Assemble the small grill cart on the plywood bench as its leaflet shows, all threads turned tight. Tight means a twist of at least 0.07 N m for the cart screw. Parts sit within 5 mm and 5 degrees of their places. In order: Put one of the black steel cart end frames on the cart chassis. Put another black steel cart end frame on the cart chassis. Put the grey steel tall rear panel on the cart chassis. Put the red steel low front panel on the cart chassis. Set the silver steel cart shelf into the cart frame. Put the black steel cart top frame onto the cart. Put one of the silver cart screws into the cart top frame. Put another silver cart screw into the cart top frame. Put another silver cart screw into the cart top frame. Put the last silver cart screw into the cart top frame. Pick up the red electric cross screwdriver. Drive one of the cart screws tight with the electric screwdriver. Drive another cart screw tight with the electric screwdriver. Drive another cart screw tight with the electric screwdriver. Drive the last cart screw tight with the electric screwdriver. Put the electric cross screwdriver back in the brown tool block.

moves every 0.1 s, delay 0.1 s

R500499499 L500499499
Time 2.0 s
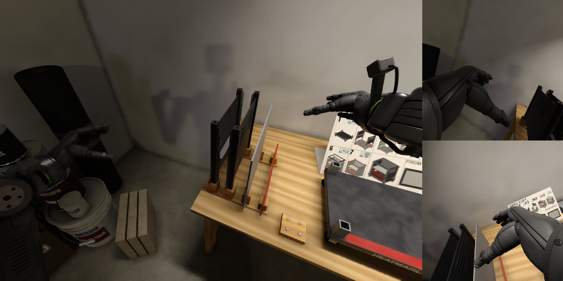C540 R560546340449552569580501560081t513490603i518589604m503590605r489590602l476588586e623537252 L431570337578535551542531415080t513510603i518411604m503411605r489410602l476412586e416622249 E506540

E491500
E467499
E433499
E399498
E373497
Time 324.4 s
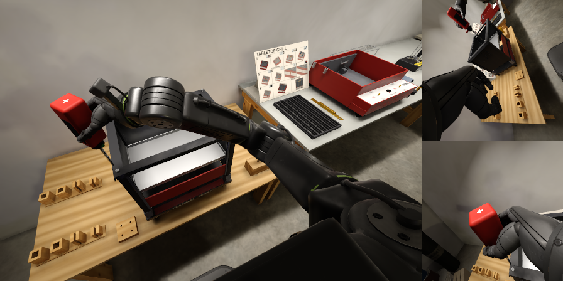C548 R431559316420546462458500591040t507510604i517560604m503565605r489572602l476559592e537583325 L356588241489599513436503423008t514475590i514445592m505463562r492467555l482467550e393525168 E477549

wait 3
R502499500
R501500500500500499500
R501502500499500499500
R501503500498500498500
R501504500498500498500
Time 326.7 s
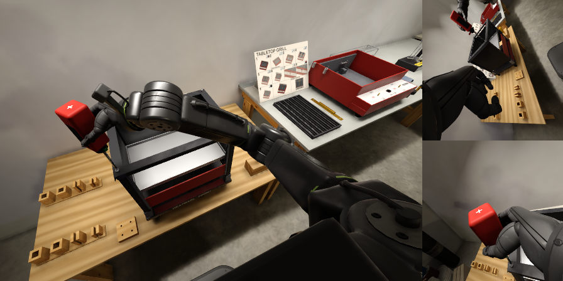C548 R431564316421548461458505591040t507510604i517560604m504565605r490572602l477560592e537585325 L355588241489599513436503423008t514475590i514445592m505463562r492467555l482467550e393525168 E477549

hold
R501503500
R501504500
hold
R501504500
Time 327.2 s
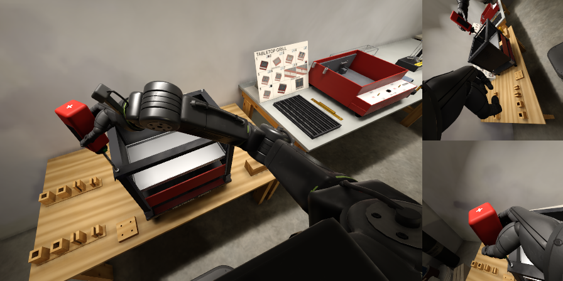C548 R431564316421548461458505591040t509510604i517560604m504564605r489571602l477559592e537585325 L355588241489599513436503423008t514475590i514445592m505463562r492467555l482467550e393525168 E477549

hold
R501505499
Ri500478494m501486496
hold
R501504500
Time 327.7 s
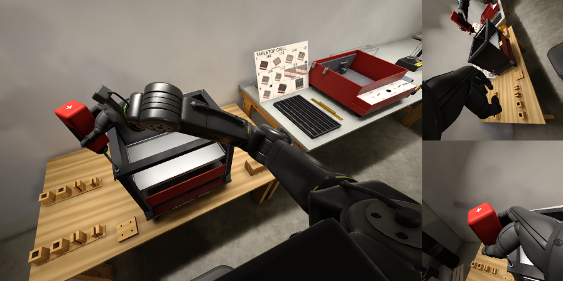C548 R431564316421548461458504591040t509510604i518560604m504564605r490571602l477559592e537585325 L355588241489599513436503423008t514475590i514445592m505463562r492467555l482467550e392525168 E477549

hold
Rt503549479i498478493m499487496
R501504500
hold
hold
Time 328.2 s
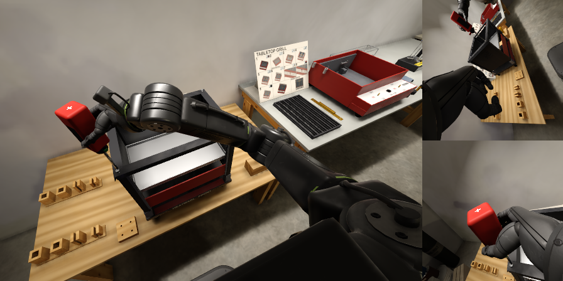C548 R431564316421548461458505591040t509510604i519560604m505564605r490571602l478559592e537585325 L355588241489599513436503423008t514475590i514445592m505463562r492467555l482467550e392525168 E477549

R501504500
hold
hold
R501505500
hold
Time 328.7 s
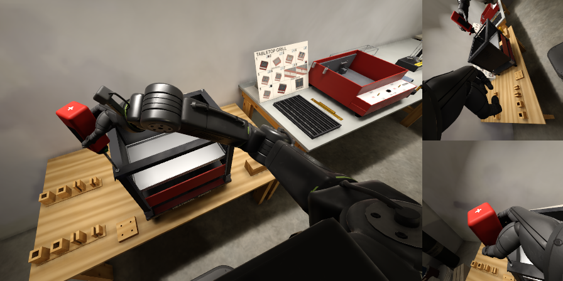C548 R431565316421548461458505591040t508510604i519560604m505564605r490571602l477559592e537586325 L355588241489599513436503423008t514475590i514445592m505463562r492467555l482467550e392525168 E477549

hold
hold
hold
R501505500i498479494r500493500l501499500
hold
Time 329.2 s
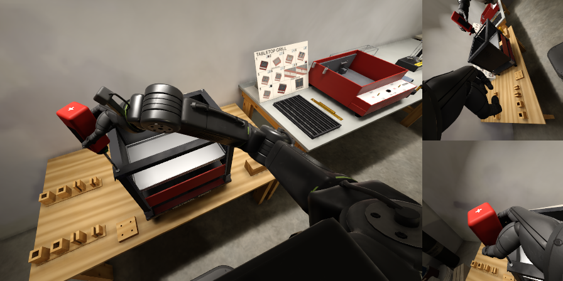C548 R431565316421548461458505591040t508510604i519560604m505564605r490572602l477559592e537586325 L355588241489599513436503423008t514475590i514445592m505463562r492467555l482467550e392525168 E477549

hold
hold
R500505500
hold
hold
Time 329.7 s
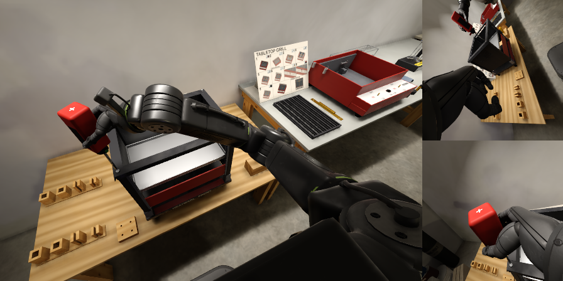C548 R431565316421548461458504591040t508510604i517560604m505564605r490572602l477559592e537586325 L355588241489598513436503423008t514475590i514445592m505463562r492467555l482467550e392525168 E477549

R501506499
hold
Rm499487497l502498499
R500506500
hold
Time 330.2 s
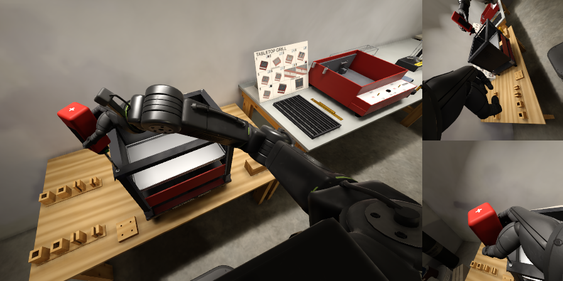C548 R431565316421548461458504591040t508510604i517560604m505564605r490572602l477559592e537586325 L355588241489598513436503423008t514475590i514445592m505463562r492467555l482467550e392525168 E477549

hold
hold
hold
hold
hold
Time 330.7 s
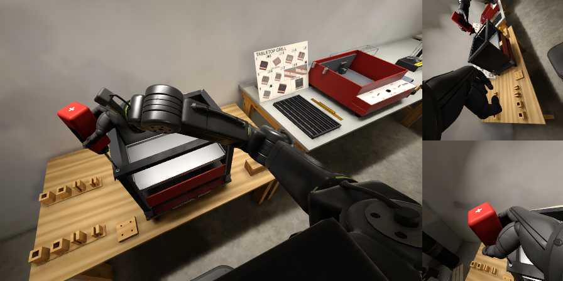C548 R431565316421548461458504591040t508510604i517560604m505564605r490572602l478559591e537586325 L355588241489598513436503423008t514475590i514445592m505463562r492467555l482467550e392525168 E477549

hold
hold
hold
hold
hold
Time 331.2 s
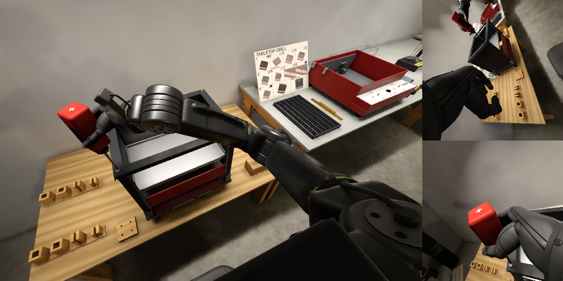C548 R431565316421548461458504591040t508510604i517560604m505564605r490572602l478559591e537586325 L355588241489598513436503423008t514475590i514445592m505463562r492467555l482467550e392525168 E477549

hold
hold
hold
hold
hold
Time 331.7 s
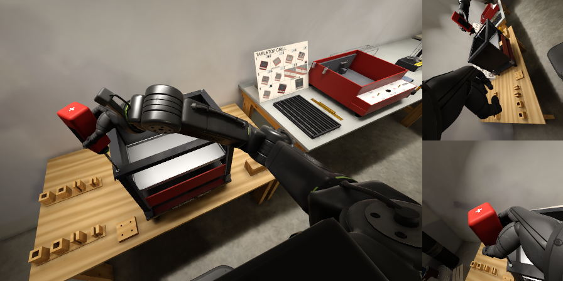C548 R431565316421548461458504591040t508510604i517560604m505564605r490572602l478559591e537586325 L355588241489598513436503423008t514475590i514445592m505463562r492467555l482467550e392525168 E477549

hold
hold
hold
hold
hold
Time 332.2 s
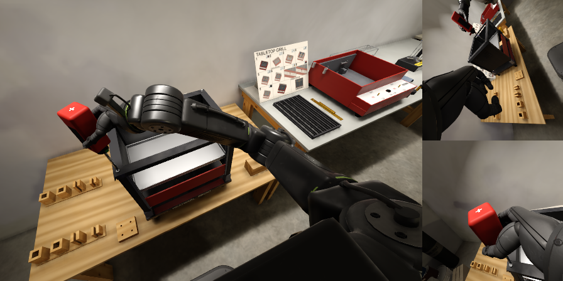C548 R431565316421548461458504591040t508510604i517560604m505564605r490572602l478559591e537586325 L355588241489598513436503423008t514475590i514445592m505463562r492467555l482467550e392525168 E477549

hold
hold
hold
hold
Rl500499500
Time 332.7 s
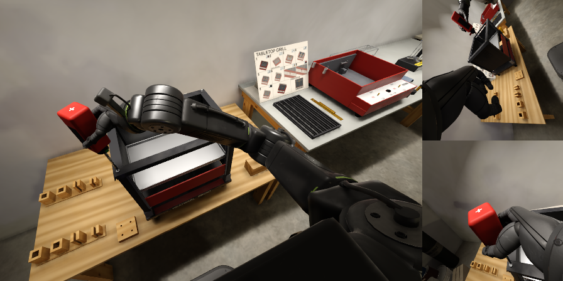C548 R431565316421548461458504591040t508510604i517560604m505564605r490572602l478559591e537586325 L355588241489598513436503423008t514475590i514445592m505463562r492467555l482467550e392525168 E477549

hold
hold
R500502500
R500498500
R500494500
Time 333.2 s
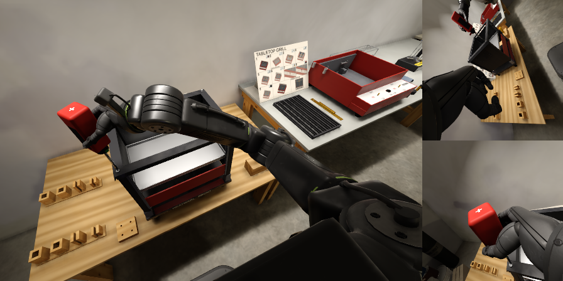C548 R431565316421548461458504591040t508510604i517560604m505564605r490572602l477559591e537586325 L355588241489598513436503423008t514475590i514445592m505463562r492467555l482467550e392525168 E477549

R501490500
R502487499r500493499l502497500
R503485498
hold
R502493499
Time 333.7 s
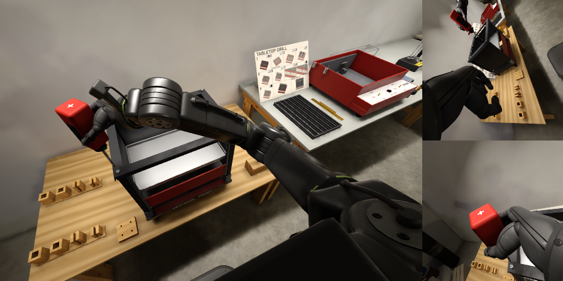C548 R431562316422548461458505591039t504511603i516560604m504565606r489573602l477560592e536584325 L356588241489599513436503423008t514475590i514445592m505463562r492467555l482467550e393525167 E477549

hold
hold
Rt510548480m500486496l502498500
hold
hold
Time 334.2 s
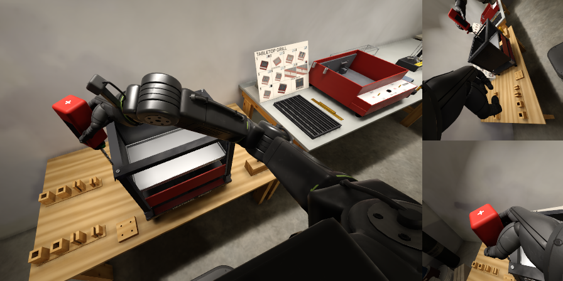C548 R431560316422548461458505591039t504511603i516560604m505565606r489573602l477560592e536583325 L356588241489599513436503423008t514475590i514445592m505463562r492467555l482467550e393525167 E477549

hold
R503499499
hold
Rt511548480l501498500
hold
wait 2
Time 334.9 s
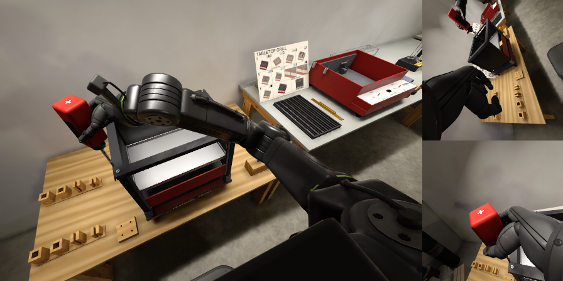C548 R431560316421548461458505591039t506510604i516560604m505565606r489572602l477560592e536583325 L356588241489599513436503423008t514475590i514445592m505463562r492467555l482467550e393525167 E477549

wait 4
R502499499
R502500499500500499500
R502502498
R502504498500500498500
R501504498
R501504498501500498500
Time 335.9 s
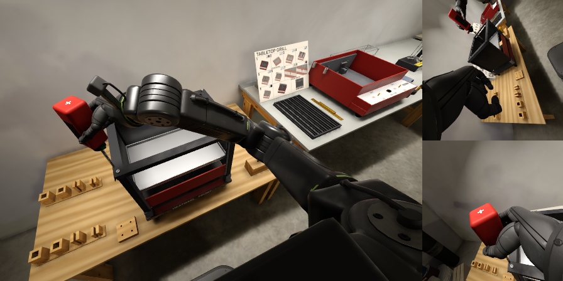C548 R431561316422549461458506591039t507510604i516560604m505564606r489572602l477560592e536583325 L356588241489599513436503423008t514475590i514445592m505463562r492467555l482467550e393525168 E477549

R501504499
R502503499
R502503499
R502503499
R502503499
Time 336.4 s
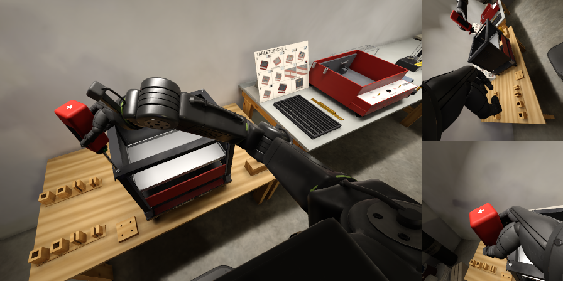C548 R431563316423550461458506591039t507510604i516560604m505564606r489572602l477560592e536584325 L356588241489599513436503423008t514475590i514445592m505463562r492467555l482467550e393525168 E477549

R502503499t510548479l502498500
R502503499
hold
R502502499
hold
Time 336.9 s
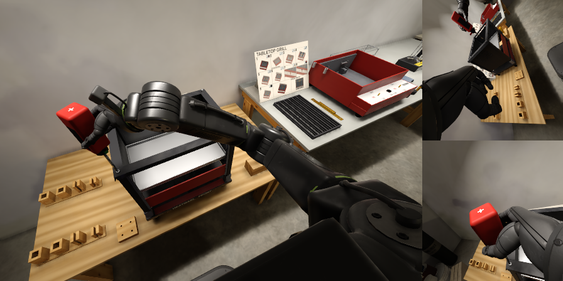C548 R431565315423550461458506591039t508510604i516561604m505564606r489572602l477559592e536585324 L356588241489599513436503423008t514475590i514445592m505463562r492467555l482467550e393525168 E477549

R502501499
R502501499
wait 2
R501501500499500500500
R501502500
R501503500
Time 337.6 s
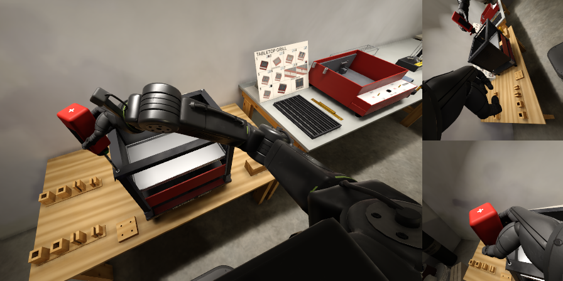C548 R431565316423550461458505591039t509510604i517561604m505564606r489572602l477559592e536585324 L355588241489599513436503423008t514475590i514445592m505463562r492467555l482467550e393525168 E477549

R502504499
R502505499t507548479m499486496
hold
R501505499
R501506500
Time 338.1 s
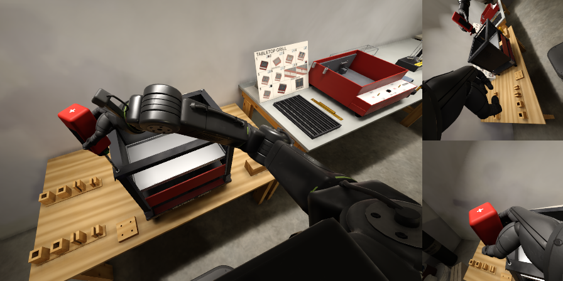C548 R431566316423550461458505590039t509510604i517561604m505565606r490572602l478559592e537586324 L355588241489598513436503423008t514475590i514445592m505463562r492467555l482467550e393525168 E477549

hold
R501507500e502500500
hold
Rt509548480i500476493m499485495l499498500
hold
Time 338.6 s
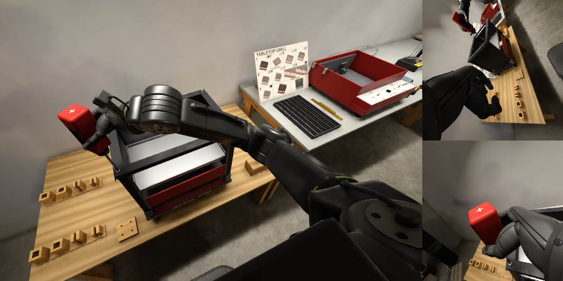C548 R431566316423550461457504590039t509511604i518561604m505565606r490572602l478559592e537585325 L355589241489598513436503423008t514475590i514445592m505463562r492467555l482467550e393525168 E477549

hold
hold
Rt509542483l499497500
hold
hold
R502496501
